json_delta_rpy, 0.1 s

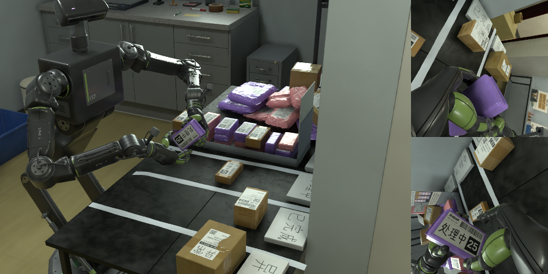R 454 10 219, -13 99 -2, 71 8 -70, 81, tips 15 0 124, 24 95 127, 7 96 125, -10 40 66, -21 39 60. L 480 51 247, 9 -100 0, -71 -7 70, 62, tips 16 -6 124, 24 -83 125, 6 -82 125, -10 -43 56, -22 -42 51. Base. Camera 1407 -1339 1073, -47 76 -45, 85 52 -2

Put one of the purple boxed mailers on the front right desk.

{"right": {"position": {"x": -1.5, "y": 10.3, "z": -0.7}, "grip": 0.79, "thumb": {"thumb_x": 0.8, "thumb_y": 2.2, "thumb_z": -0.2}, "index": {"index_x": -0.5, "index_y": 2.9, "index_z": -0.5}, "middle": {"middle_x": 0.0, "middle_y": -1.0, "middle_z": 0.0}}, "left": {"grip": 0.49}}
